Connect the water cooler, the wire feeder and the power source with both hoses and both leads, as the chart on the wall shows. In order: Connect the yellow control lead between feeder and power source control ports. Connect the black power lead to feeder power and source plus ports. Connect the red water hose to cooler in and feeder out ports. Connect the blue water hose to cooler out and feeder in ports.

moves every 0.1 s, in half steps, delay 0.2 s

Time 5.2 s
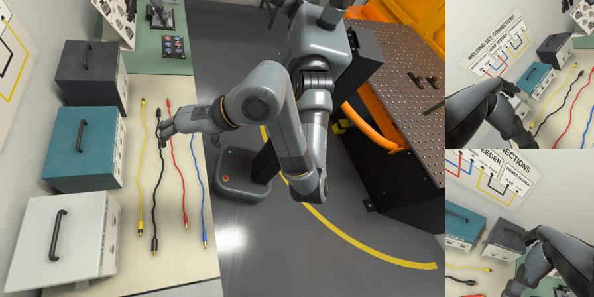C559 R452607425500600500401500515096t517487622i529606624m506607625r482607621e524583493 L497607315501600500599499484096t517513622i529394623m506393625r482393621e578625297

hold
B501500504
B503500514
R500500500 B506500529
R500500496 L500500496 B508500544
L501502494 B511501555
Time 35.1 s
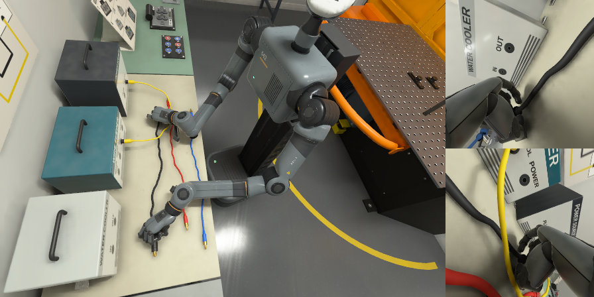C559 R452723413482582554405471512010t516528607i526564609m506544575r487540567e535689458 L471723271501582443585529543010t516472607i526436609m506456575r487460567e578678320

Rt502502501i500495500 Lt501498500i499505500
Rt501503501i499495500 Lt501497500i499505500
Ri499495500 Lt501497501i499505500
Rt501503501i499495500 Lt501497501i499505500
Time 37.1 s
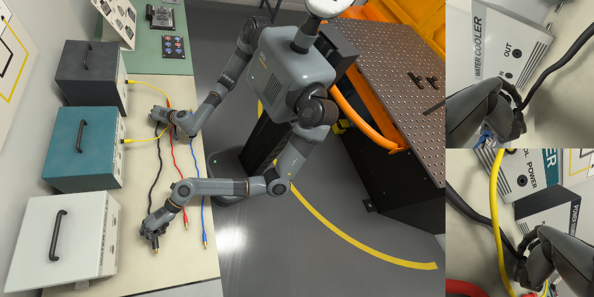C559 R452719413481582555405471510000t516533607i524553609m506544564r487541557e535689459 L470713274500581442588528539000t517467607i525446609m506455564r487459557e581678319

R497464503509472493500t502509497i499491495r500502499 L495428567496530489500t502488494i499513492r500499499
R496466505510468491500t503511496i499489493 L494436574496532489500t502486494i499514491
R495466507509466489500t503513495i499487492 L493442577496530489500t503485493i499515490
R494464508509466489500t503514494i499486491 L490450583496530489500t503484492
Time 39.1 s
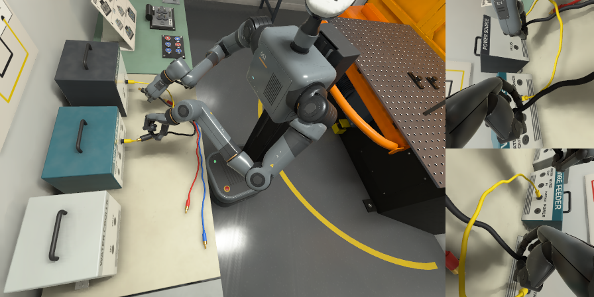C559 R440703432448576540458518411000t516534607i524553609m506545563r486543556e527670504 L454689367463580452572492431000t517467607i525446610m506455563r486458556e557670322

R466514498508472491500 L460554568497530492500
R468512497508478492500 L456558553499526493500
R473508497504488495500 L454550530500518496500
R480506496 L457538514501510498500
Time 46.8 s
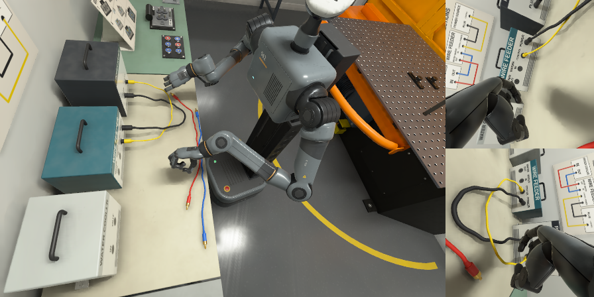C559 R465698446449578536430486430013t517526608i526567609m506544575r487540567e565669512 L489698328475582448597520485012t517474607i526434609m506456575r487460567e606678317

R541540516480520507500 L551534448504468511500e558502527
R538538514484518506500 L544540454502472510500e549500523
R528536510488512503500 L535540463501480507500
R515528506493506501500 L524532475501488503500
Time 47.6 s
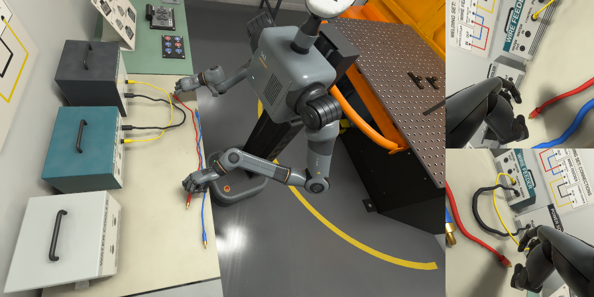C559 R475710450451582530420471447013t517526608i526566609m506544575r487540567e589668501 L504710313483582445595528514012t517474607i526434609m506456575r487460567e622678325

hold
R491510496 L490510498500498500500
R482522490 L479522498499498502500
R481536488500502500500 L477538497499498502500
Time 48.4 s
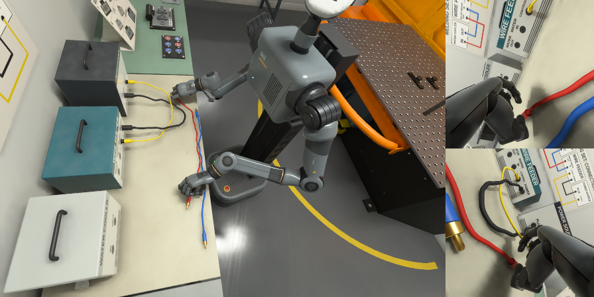C559 R471719448451582531419471449013t517526608i526566609m506544575r487540567e586674495 L500720312484582444594529516012t517474607i526434609m506456575r487460567e618681327

R500516500 L500518500
R500510500
Rt502499501
Lt502502502
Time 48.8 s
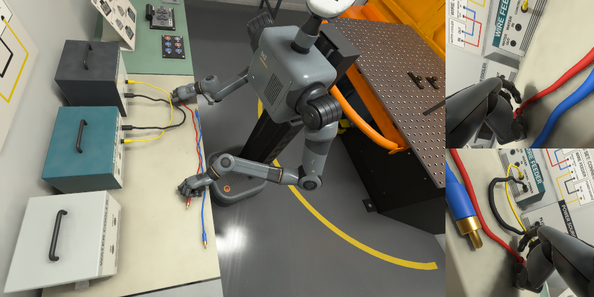C559 R472723447451581531419471449012t516527607i526566609m506544575r487540567e587675494 L500723313484581444594529516011t515473606i526434609m506456575r487460567e618682328

Rt502503501i500495500 Lt502497501i500505500
hold
Rt502503501i500495500 Lt502497501i500505500
Rt502502501i500495500 L497508497t502497501i500505500
Rt502502501i500495500 Li500505500
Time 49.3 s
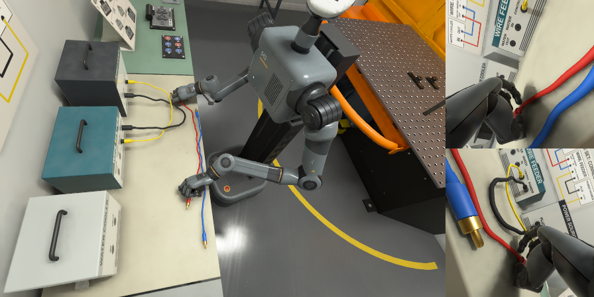C559 R472723447451582531419471449007t515529607i525562609m506544575r487540567e587675494 L500723313485582444594529516007t515471607i525438609m506456575r487460567e618682328

Rt502502501i500495500 Lt502498501i500505500
Rt502502501i500495500 Lt502498501i500505500
Rt501503501i499495500 Lt502497501i500505500
Rt501503501i499495500 Lt502497501i500505500
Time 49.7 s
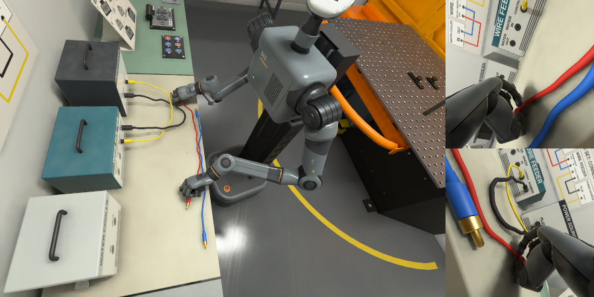C559 R472723447451582531419471449002t516532607i525556609m506544575r487540567e587675494 L500723313484582444594529516001t515468607i525444609m506456575r487460567e618682328

Rt501499500i500499499 Lt502500500i500501499
Rt502506498i499493496m500500498r500501498 Lt502494498i499506496m500500498r500500498
Rt503512495i499488493m500500497r500500497 Lt503488495i499512493m500500497r500500497
Rt504516493i499485490m500500497r500500497 Lt504484493i499515490m500500497
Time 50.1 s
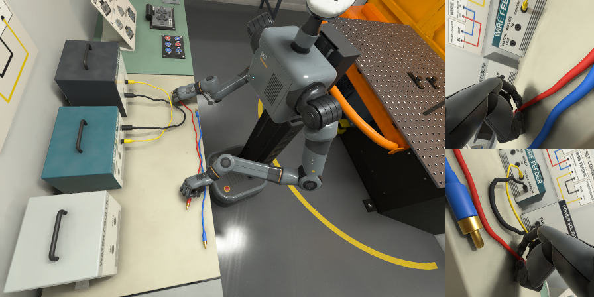C559 R471723447451582531419471449000t516533607i525554609m506544575r487540567e587675494 L500723313484581444594529516000t516467607i525446609m506456575r487460567e618682328

Rm500500497r500500497 Lm500500497r500500497
Ri499485490m500500497r500500497 Lm500500497r500500497
Rm500500497r500500497 Lm500500497r500500497
Rm500500497r500500497 Lm500500497r500500497
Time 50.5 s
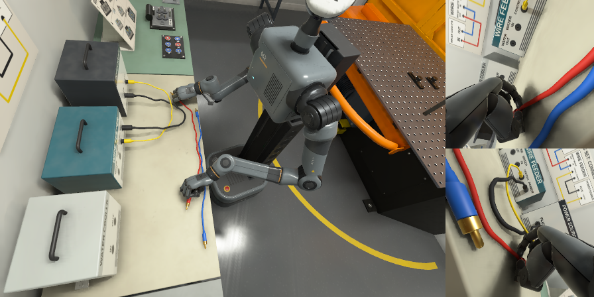C559 R471723447451582531419471449000t516534607i524553609m506544571r487540563e587675494 L500723313484581444594530516000t516465607i524447609m506456571r487460563e618682328

hold
Rm500500497r500501497 Lm500500497r500499497
R499496502 L500500500
R498482499m500500497r500501498 L498490499m500500497
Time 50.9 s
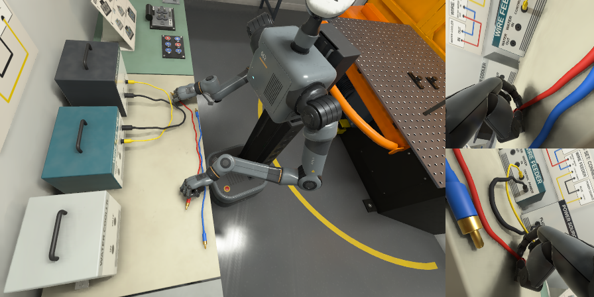C559 R471723447451582531419471449000t516534607i524553609m506544568r487540560e587675494 L500723313484581444594530516000t516464606i524447609m506456568r487460560e618682328

R496458494t503514494i499486491r500501499e487494520 L495474496m500499498r500499499e497494486
R496434489t502510496i499490494m500501498r500501499 L492456492t503490496i499511494m500499498r500499499
R492420479501496498500t502508497i499492495r500501499 L490448489500502500500t502494498i499507496r500499499
R485412465502492496500r500501499 L485442485499506497500r500499499
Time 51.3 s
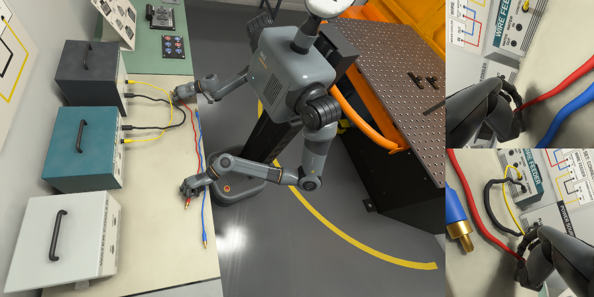C559 R471717447451582531419471449000t516534607i524552610m506544564r487542557e585674497 L499720312484582444594529516000t516464607i524447609m506456564r487458557e617681326

R476414450504488495500 L480440481496512494500i499508495
R466422437505484493500 L476442475493518491500
R469430426505482493500i499491494 L474446469493522486500
R484440415505482493500t502510496i499490494 L471446466494526484500t502492497i499509495
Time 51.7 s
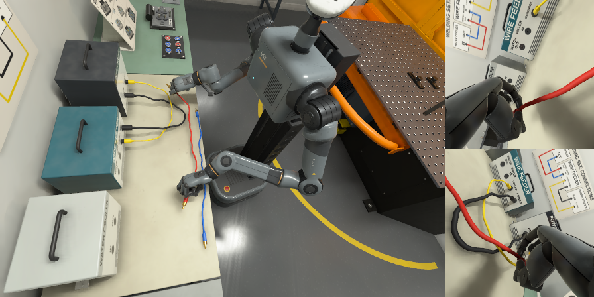C559 R467699438451582529422474443000t516534607i524553610m506545564r486543556e570678499 L495707309483581444596527509000t516465607i524447609m506455563r486457556e614678319

R496450409505482493500t502509496i499491494 L470446463493528486500
R497460401505482493500t502508497i499492495 L469450461493528486500t503491496i499510494
R494472397505482493500 L469454456493528486500t503489495i499512492
R490480398505482493500t502509496i499490494 L466458453493526486500t503487494i499513491
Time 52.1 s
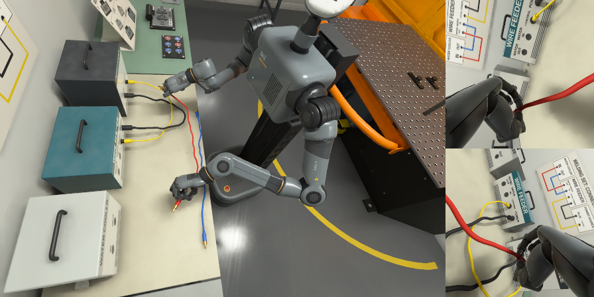C559 R464687419451583526430480432000t516534607i524553610m506545564r486543556e549686488 L489696301480580443598516488000t516465607i524447610m506455563r486457556e608667305

R488488397505482493500t503511495i499489493 L467464451493526486500t504486493i499514490
R489494395505482493500t503513495i499488492 L467468449493526486500t504484492i499515489
R489498395503482493500t503514494i499486491 L469474445493528486500
R490504396502482494500t504515492i499485489 L471482442494528484500
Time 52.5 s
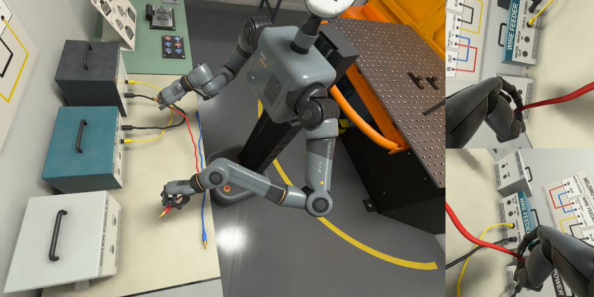C559 R462683397452585523439487422000t516534607i524552610m506545564r486543556e533688471 L481688291477579443595504468000t516465607i524448609m506455563r486457556e601654294

R490510396502480494500t504516492i499484489 L472492438494526484500
R491514394505480493500e439476445 L472506438495526487500
R490518398505482493500e431466453 L475522441495526487500
R487524399502482494500e434462456 L476536449493528486500
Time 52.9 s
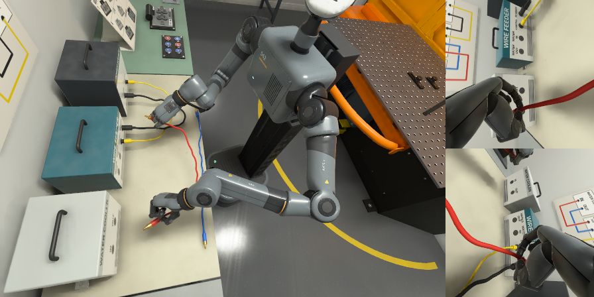C559 R460684374453586520450492414000t516535607i524552610m506545564r486543556e521684456 L475685279474579444586492449000t516464607i524448609m506455563r486457556e594642289

R488534401501482494500e442460458 L479546458493528486500
R486542405503480493500e441454460 L479552467493526486500
R481552411503480493500e445450461 L477556473491526485500
R474562419503482493500e454450461 L471556477491526485500
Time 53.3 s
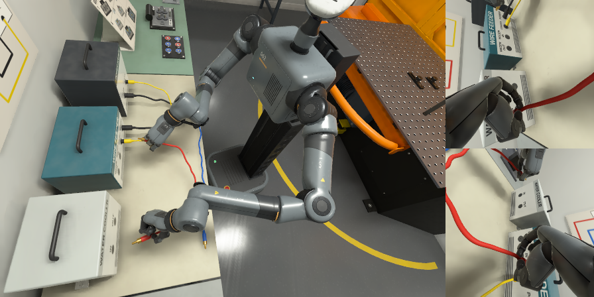C559 R457690351454587517462498408000t516535607i524552610m506545564r486543556e507675446 L469693269470579446572482433000t516464607i524448609m506455563r486457556e585640288

R467562436501486494500e461452464 L467550481494522489500
R462554457499490497500e476464470 L468538488496514494500
R463542475 L474524495
R472526488496498498500 L481512498
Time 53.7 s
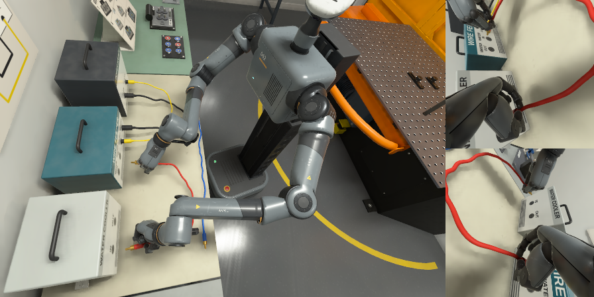C559 R451703335456588516472503404000t516535607i524552610m506545564r486543556e499665437 L463705264468579448557473423000t516464607i524448609m506455563r486457556e572643292

R482514497 L488504497t504487494i499514491
Lt503491496i499510494
Rt503512495i499488492 Lt503493497i500508495
Rt502508497i499491495m500500499
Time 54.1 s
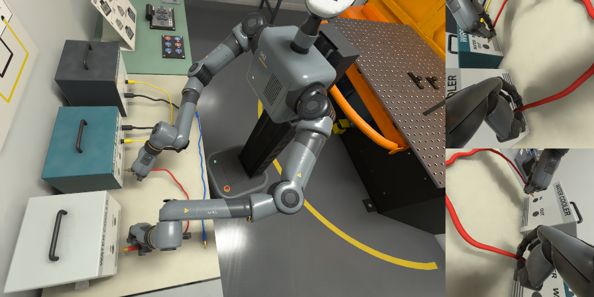C559 R446708332457589514474503404000t516535607i524552610m506545564r486543556e499663434 L459708263468579448556472422000t516465607i524448610m506455563r486457556e568644294

hold
R498496499499496502500 L497498503498502499500
R495492496499490502500 L489496504499508497500
R493490495498486504500 L484494506501510498500
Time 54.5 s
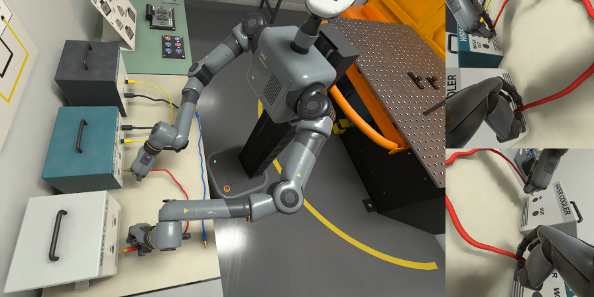C559 R446708332456589514474502403000t516534608i524552610m506545563r486543556e499663435 L459708263468579448556472422000t516465607i524448610m506455563r486457556e568644294

R491494496498486504500 L483496504501508498500
R494496499501490503500 L488498502501506498500
hold
R500498500
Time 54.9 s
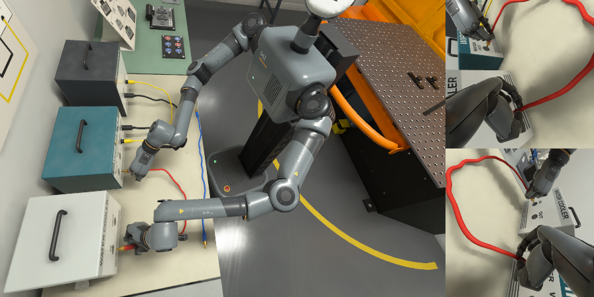C559 R444706331453588509483501401000t516534608i524552610m506545563r486543556e497662436 L455707264465579450551471419000t516465607i524448610m506455563r486457556e563643296

hold
hold
L500498500
R496500498499500502500 L498498499
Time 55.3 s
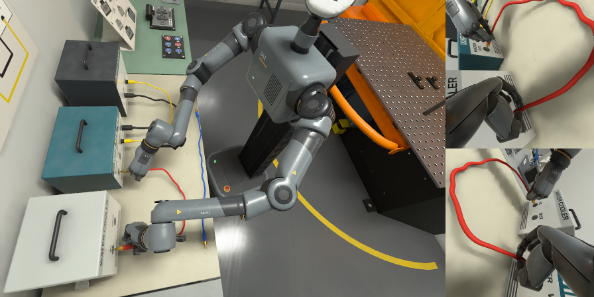C559 R444706331453588509484501401000t516534608i524552610m506545563r486543556e497662436 L455707264465580451550471418000t516465607i524448610m506455563r486457556e563643296

R494500498 L496498498499500502500
R492498499 L492500499
R490498498 L490500498
R488498497 L487498499
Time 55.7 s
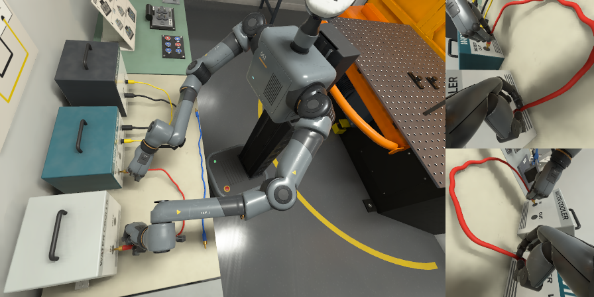C559 R443706331452587509484501401000t516534608i524552610m506545563r486543556e497662435 L454707264465579450550471418000t516465607i524448610m506455563r486457556e562643296

R489500500 L487498499
R487500499t502509496i499490494m500500501 L488498497
R485500500t502511495i499489492 L486500498t503491496i499510494
R482502501t503513494i499488491 L480500500t503489495i499511493
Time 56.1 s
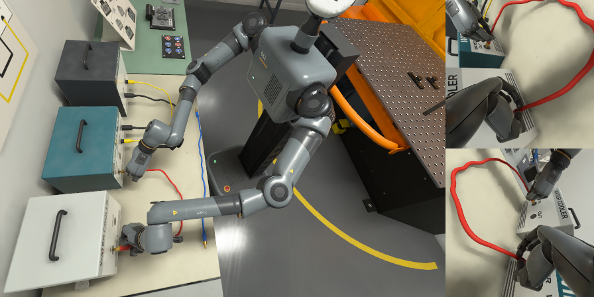C559 R441706330452587508484501401000t516534608i524552610m506545563r486543556e497661434 L453707263465579450550471418000t516465607i524448610m506455563r486457556e559643298

R480502500t503514493i499486490 L480500500t503488495i499512492
R480500500t504516492i499485489 L480498500t504485493i499514490
R478500501500502500500t504517492i499484489 L478496499t504484492i499515489
R474502500 L475498498
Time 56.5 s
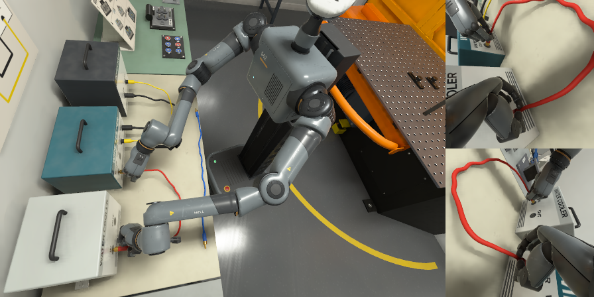C559 R440706330452587508485501401000t516534607i524552610m506545564r486543556e496660433 L451707263465580450550471418000t516465607i524448609m506455563r486457556e556642300

R470502500 L470498498t504484493
R467502501 L468498499
R467504501 L468498499
R467504501
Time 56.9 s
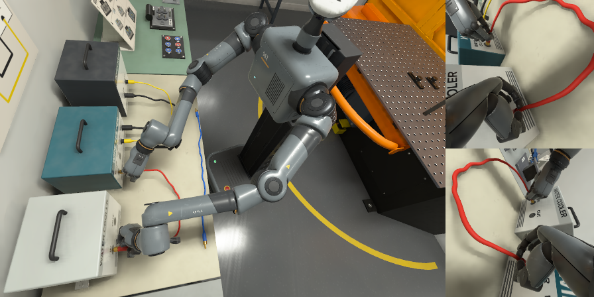C559 R440705330452587508484501401000t516533607i524551610m506545564r486543556e496659432 L451707263465580450550471419000t516465606i524448609m506455563r486457556e553642302

L469498502
hold
hold
R461504500 L461498499
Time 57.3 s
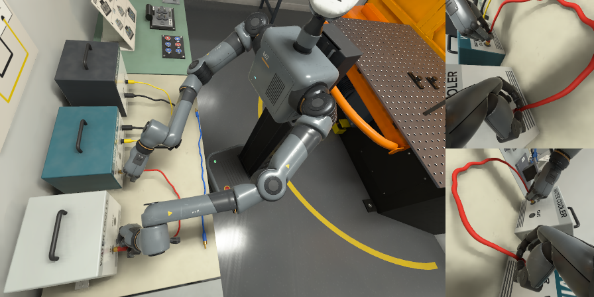C559 R440705329452587508484501401000t516533607i524551610m506545564r486543556e496659432 L451707263465580450551471419000t516465606i524448609m506455563r486457556e553642302

R454504500 L455498498
R452504499 L455496498
hold
hold
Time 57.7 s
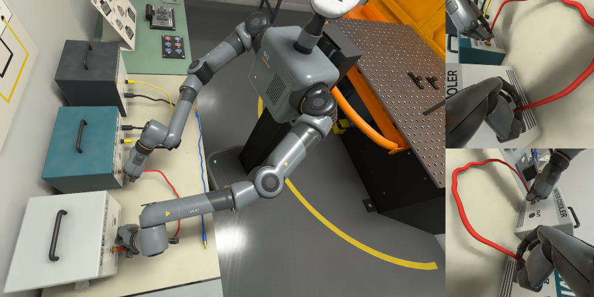C559 R439705329452587508484501401000t518532607i524551610m506545564r486543556e496659431 L450707263466580450551471419000t516465606i524448609m506455563r486457556e550641304

R458506502 L461496499
hold
hold
R454506502 L461496499499502502500
R450506500
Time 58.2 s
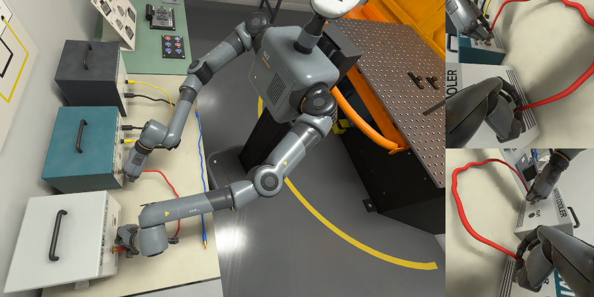C559 R439705329452587508484501401000t519532607i524551611m506545564r486543556e496659431 L450707263466580450551471419000t516465606i524448609m506455563r486457556e550641304

hold
R456504501 L461496499
hold
hold
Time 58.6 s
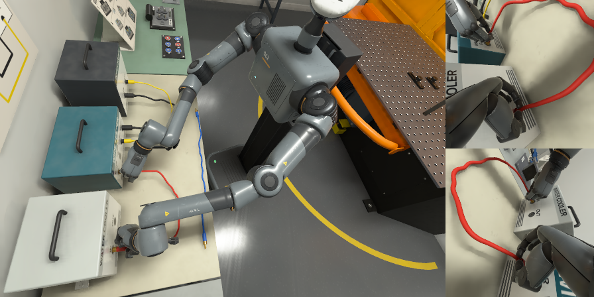C559 R438705329452588508485501401000t519532607i524551611m506545564r486543556e496658430 L450708263465580450550471419000t516465606i524448609m506455563r486457556e550641304

R472504503 L477498503
R489504506 L493498506
R501504507 L506500507
R509502508 L512498507
R508500506 L513498506
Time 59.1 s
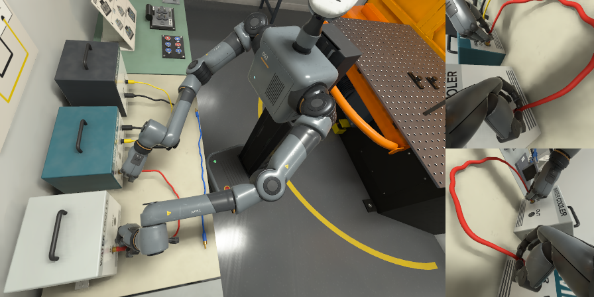C559 R438706330452587508484501401000t518533607i524552611m506545564r486543556e496660433 L450707263465579450550471418000t516465607i524448609m506455563r486457556e556643300

R506498501 L512498503
R507498499 L512498498
R507498499 L512498498501498498500
R507498499500498500500
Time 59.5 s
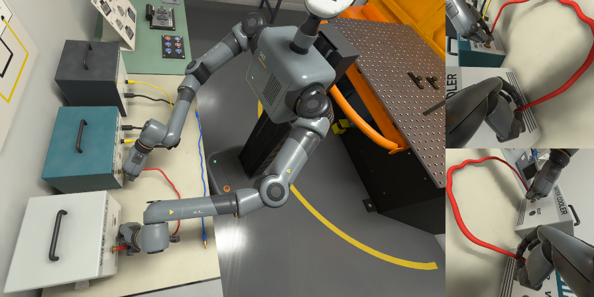C559 R438706331452587509483501401000t517535608i524553611m506545564r486543556e496660434 L450707264464579451550471418000t515465608i524448610m506455563r486457556e558643299

R509498499 L513498499
R509498499
hold
Rt503516492i499483487 L513500501t505484492i499517488
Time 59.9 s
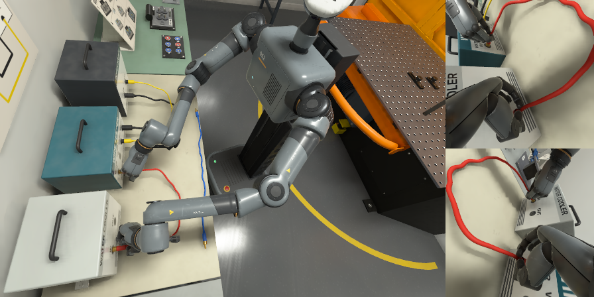C559 R439706331452587509484501401000t517535608i524553611m506545564r486543556e497660434 L451707264465579450550471418000t515464608i524448610m506455563r486457556e558643298

R507496499t502512494i499488490m500500502r500499502 L508500501t504489494i499512491m500500502r500500502
R505496498t501502498i500501495m500500506r500498506 L506500501t502499499i500499496m500500506r500501505
R503498499t500493501i501512498m500499510r500499507 L506498501t502508500i501488498m500502508r500502509
Rt501490500i502514498m500499508r500499508 L506500501t502511502i501487499m500501508r500502507
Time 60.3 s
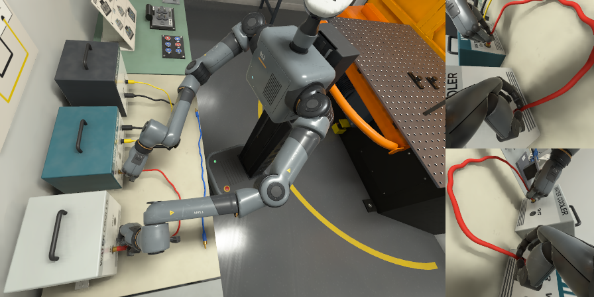C559 R439706330452587509484501401000t517535608i524553611m506545565r487542557e497660433 L451707264465579450551471419000t515464608i524447610m506455565r486457557e558643299

R502498501t501490501m500500505 L504500502t502511501i501488500m500500506r500501505
Rt500495500m500500502r500499503 L499500502t501505500i501495501
R496500505500502500500t500499500i500501501 L494500504500502500500t500501499i500499500
R498500506
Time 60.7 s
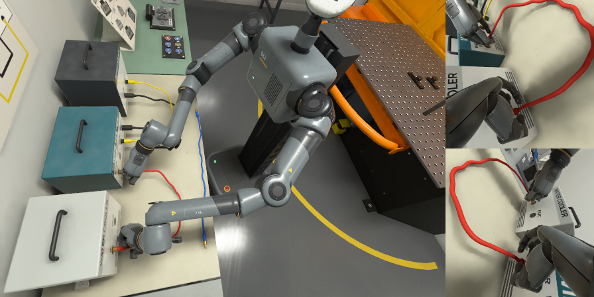C559 R440706329452587508485501401013t517526608i526567608m506544574r487541566e496660433 L452707263465580450551471419013t517474609i526433609m506456574r487460566e559643299

R500494504t500501500 L498494504
R504478500 L502486505
R512462503499502502500 L508474508497498501500
R525450517496506505500 L514462508497496501500e533484475
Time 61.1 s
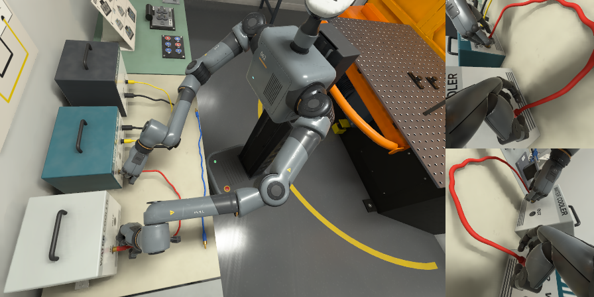C559 R439705331452587509483501401013t517526608i526567609m506544575r487540567e496660434 L451706264465580451550471418013t517474608i526433609m506456575r487460566e558642299

R537450535492512509500 L522456509498492504500
R546462550489520515500e512536559 L533456510497482507500
R549478558486528518500 L541466511497476512500
R550488561484530517500 L545478511496474514500
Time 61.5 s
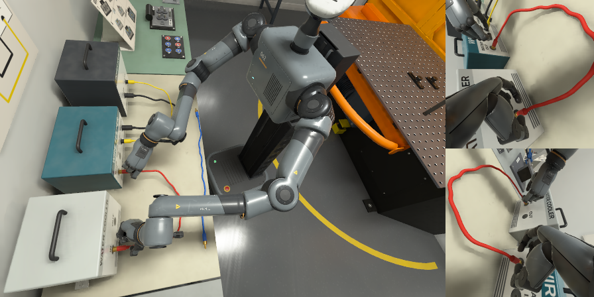C559 R444695336448585508477495403013t517526608i526567609m506544575r487540567e497665443 L454698266466578447555471422013t517474608i526433609m506456575r487460566e568640293

R549496563481528518500 L548488510496474514500
R547500562481528518500 L548492510496474514500
R546502565481530518500 L550494511496474514500
R547502564480530515500 L552498511496474514500
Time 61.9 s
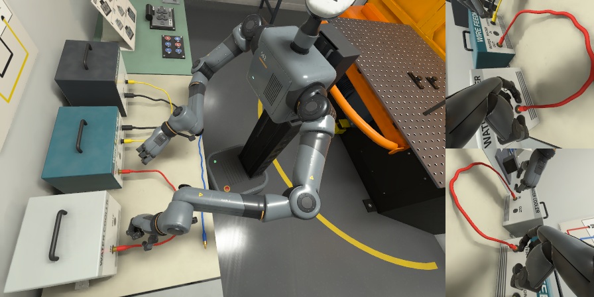C559 R455692349439579509459479411013t517526608i526567609m506544575r487540567e505675455 L465694267471573438572474435013t517474608i526433609m506456575r487460566e584641289

R548502566481530514500e546528546 L553500509497472516500
R552504570482530512500e546524546 L557502509498470519500
R554506573483532510500e552522542 L558504512500470520500
R553508575485534504500e554522536 L560504513503470519500
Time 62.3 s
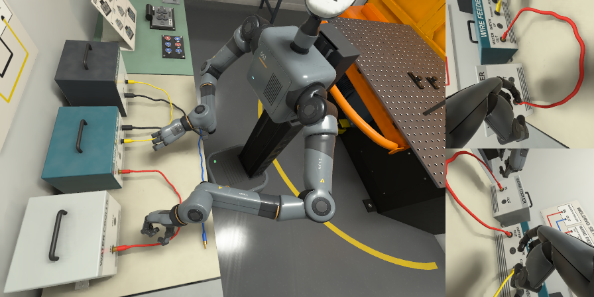C559 R464692363433574511445461426013t517526608i526567609m506544575r487540567e516682466 L476692269476569431586482452013t517474608i526433609m506456575r487460566e597645290

R555508576487534501500e555520530 L560506513505468519500
R553508575491534496500e554518526 L561510511507468520500
R552510572495532491500e553514518 L559510510509468519500
R551512570498532488500 L559512510512468518500
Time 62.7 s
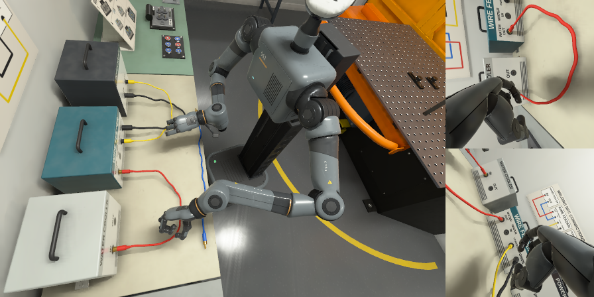C559 R476693380435574518430452446013t517526608i526567609m506544575r487540567e527686473 L489693272483568428596496473013t517474608i526433609m506456575r487460566e610653295

R551514570504532486500 L557516509514470519500
R549516569504532485500 L555518508514470519500
R548518566506532485500e591514500 L553520509514468517500e540536548
R546520565508534486500e623512492 L550524511514468517500
